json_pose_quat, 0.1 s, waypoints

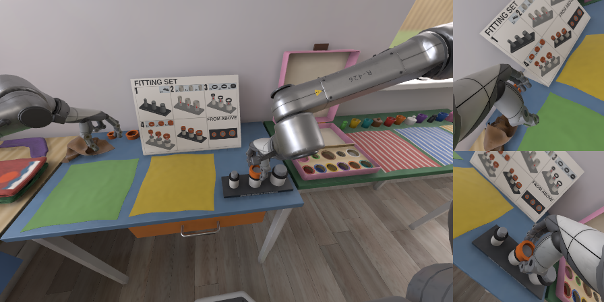R 480 -159 843, -1 -1 -100, 99 15 -1, 48, tips 13 18 134, 26 83 136, 7 83 135, -11 43 71. L 652 341 883, 0 0 -100, -87 50 0, 67, tips 12 -10 134, 26 -93 136, 7 -93 135, -11 -44 71. Base. Head -8 42. Camera 137 -11 1250, 73 -10 -67, -14 -99 0
{"right": {"position": [0.480, -0.159, 0.843], "rotation": [0.002, 0.653, 0.757, -0.007], "gripper": 0.048, "thumb": [0.013, 0.018, 0.134], "index": [0.026, 0.083, 0.136], "middle": [0.007, 0.083, 0.135], "ring": [-0.011, 0.043, 0.071]}, "left": {"position": [0.652, 0.341, 0.883], "rotation": [0.001, 0.500, -0.866, 0.001], "gripper": 0.067, "thumb": [0.012, -0.010, 0.134], "index": [0.026, -0.093, 0.136], "middle": [0.007, -0.093, 0.135], "ring": [-0.011, -0.044, 0.071]}, "base": [0.000, 0.000, 0.000], "head": [-0.139, 0.731]}

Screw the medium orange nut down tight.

{"right": {"position": [0.480, -0.160, 0.844], "rotation": [-0.002, 0.447, 0.895, -0.002], "gripper": 0.049, "index": [0.025, 0.084, 0.136], "middle": [0.007, 0.084, 0.135], "ring": [-0.011, 0.044, 0.070]}, "left": {"rotation": [0.002, 0.498, -0.867, 0.000], "thumb": [0.011, -0.009, 0.134], "ring": [-0.011, -0.044, 0.070]}, "base": [0.000, 0.000, 0.001], "head": [-0.136, 0.730]}
